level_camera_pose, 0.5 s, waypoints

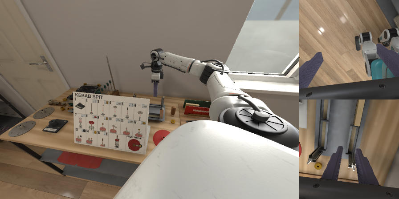R 42 401 590, 0 100 0, 13 0 99, 30. L -311 197 -197, 0 100 0, 61 0 79, 128. Base. Head -52 38. Camera 561, 0 61 79, 100 0 0
R510600398500600500513500599030 L422549201500600500561500579128 B500500500 E500500

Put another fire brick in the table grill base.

R551601385500600500508500600030 B500500499
